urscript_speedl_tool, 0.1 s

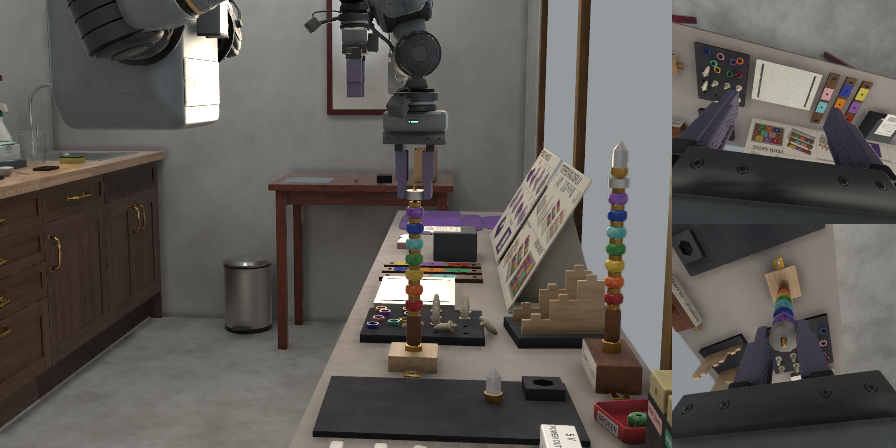R 122 159 1348, 0 100 0, -98 0 22, 29. L 40 8 1782, 0 100 0, 9 0 100, 94. Base. Camera 1242, 0 15 99, 100 0 0

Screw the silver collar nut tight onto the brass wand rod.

speedl(in_tool([0.000, 0.000, 0.000, 0.04, -0.01, 2.08]), a=5) # right
rq_move(254) # right
speedl(in_tool([0.000, 0.000, 0.000, 0.00, 0.00, 0.00]), a=5) # left
rq_move(0) # left
set_base([0.000, 0.000, 0.00])
